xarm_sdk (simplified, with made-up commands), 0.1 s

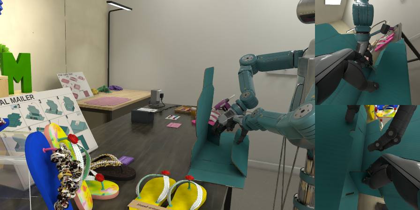R 440 -21 959, 41 -29 -86, 59 81 1, 0, tips 15 39 123, 22 51 126, 6 50 124. L 352 68 988, 28 -39 -87, -52 70 -48, 64, tips 15 -9 125, 21 -88 125, 4 -88 125. Base. Camera 294 1310 1337, 32 -93 -19, -94 -33 4
right.set_servo_cartesian([439.7, -20.8, 958.7, 179.4, 30.2, 143.7])
right.set_gripper_position(0)
right.move_thumb(14.6, 39.1, 123.1)
right.move_index(21.5, 50.9, 125.8)
right.move_middle(6.1, 50.0, 123.6)
left.set_servo_cartesian([351.7, 67.7, 987.7, -151.0, -0.3, -143.8])
left.set_gripper_position(567)
left.move_thumb(15.5, -9.2, 124.6)
left.move_index(21.1, -88.2, 125.1)
left.move_middle(4.3, -88.2, 125.1)
base.move(0.0, 0.0, 0.0)

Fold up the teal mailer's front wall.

right.set_servo_cartesian([438.4, -23.3, 949.2, 180.2, 29.4, 144.2])
right.move_thumb(20.0, 71.9, 105.4)
right.move_index(17.6, 24.2, 111.1)
right.move_middle(5.2, 41.2, 118.9)
left.set_servo_cartesian([336.0, 75.9, 993.7, -149.5, 0.2, -143.1])
left.set_gripper_position(552)
left.move_thumb(11.6, -10.9, 124.5)
left.move_index(21.1, -88.8, 125.5)
left.move_middle(4.4, -88.4, 125.1)
